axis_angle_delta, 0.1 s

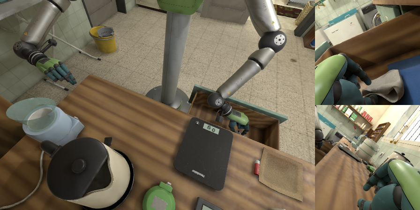R 628 -303 921, 12 63 -77, 16 75 64, 7, tips 15 31 125, 16 63 125, 6 44 74, -10 40 66, -21 39 60. L 502 483 714, 23 38 -90, 7 -93 -37, 10, tips 15 -29 124, 15 -65 126, 7 -44 72, -10 -41 65, -22 -39 59. Camera 911 172 1388, -53 -16 -83, -33 94 2

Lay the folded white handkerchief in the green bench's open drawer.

right position: 0.0 0.0 0.0; thumb: 0.0 0.0 0.0; index: -0.1 0.1 0.0; middle: 0.0 0.0 0.0; ring: 0.0 0.0 -0.1; little: -0.1 0.0 0.0
left position: -0.2 -1.5 0.4; rotation: -0.67 0.44 -0.60 0.5; thumb: 0.0 0.0 0.0; index: 0.0 0.0 0.0; middle: 0.0 0.0 0.1; ring: 0.0 0.0 0.1; little: 0.0 0.0 0.0
